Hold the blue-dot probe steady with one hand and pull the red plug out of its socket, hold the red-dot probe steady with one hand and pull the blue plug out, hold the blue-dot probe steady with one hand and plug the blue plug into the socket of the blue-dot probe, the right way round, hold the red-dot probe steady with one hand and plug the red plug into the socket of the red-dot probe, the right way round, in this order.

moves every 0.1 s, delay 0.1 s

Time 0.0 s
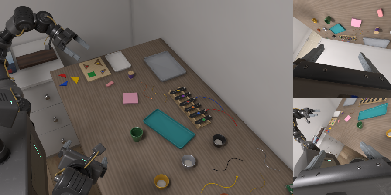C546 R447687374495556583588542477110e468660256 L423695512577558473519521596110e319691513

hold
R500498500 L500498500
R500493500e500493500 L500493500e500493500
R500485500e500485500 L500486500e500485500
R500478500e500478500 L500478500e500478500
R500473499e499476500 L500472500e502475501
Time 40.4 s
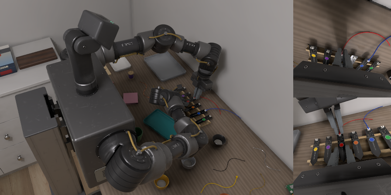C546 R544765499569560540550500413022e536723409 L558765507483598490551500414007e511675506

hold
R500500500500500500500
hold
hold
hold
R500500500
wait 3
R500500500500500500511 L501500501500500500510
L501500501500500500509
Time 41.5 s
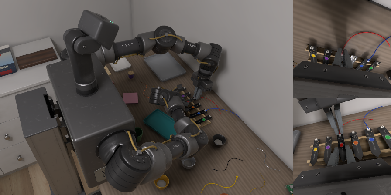C546 R544765499569560540550500413024e536723409 L558765507483598490551500414007e511675506

hold
hold
hold
hold
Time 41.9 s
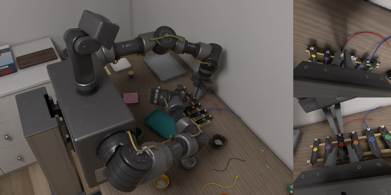C546 R544765499569561540550500413033e536724409 L558765507483598490551500414016e512675506

hold
R500499499 L500499500
R499498499 L500498500
R498496499 L501495500
R498493499 L501492500
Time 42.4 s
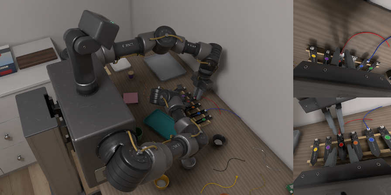C546 R544764498569560540550500413033e536724409 L558764507483598490551500414016e512675506

R498489499501499499500 L501489502
R497485498501499498503 L500486504501500499505
R496479498502497497500 L497480507502500497500
R494474498503495495508 L493474510503500495515e482469531
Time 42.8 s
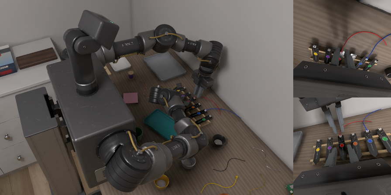C546 R543760498569559541551500414036e536724408 L559760508484598491551500414019e510671509

R492467497505493492500e513491495 L487467515503500493500e474463542
R490463497507492490504e516487495 L483464517504501492509
R490466496507492491500 L483465517504500492500
R492469498506492492500 L485468515504500493500
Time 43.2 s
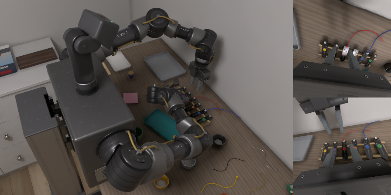C546 R540747497570549552559500419045e542720406 L554748513493600496550500413040e499657525

R495479498504494494500 L489476511503500495500
R497487499 L493484507502500496500
R499494499501499498500 L496492504501500498500
R500498500
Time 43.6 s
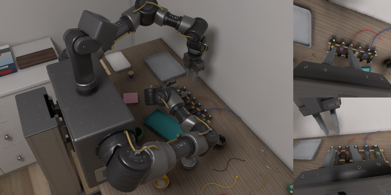C546 R538740496570541559564500423045e545717406 L550739518500600500550500414040e492652531

hold
hold
hold
hold
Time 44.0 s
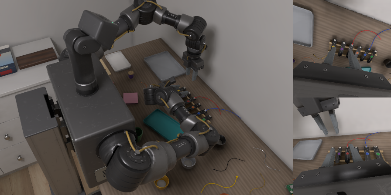C546 R538740496570541559564500424045e545716406 L550739518500600500550500414040e492652531

hold
hold
hold
hold
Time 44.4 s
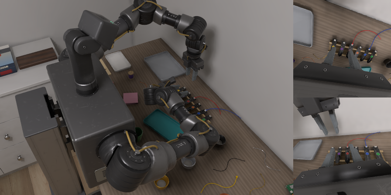C546 R538740496570541559564500423045e545716406 L550739518500600500550500414040e492652531

hold
hold
hold
hold
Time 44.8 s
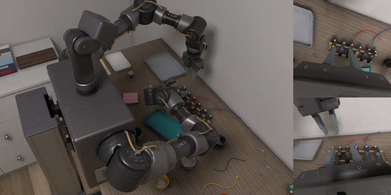C546 R538740496570541559564500423045e545716406 L550739518500600500550500414040e492652531

done
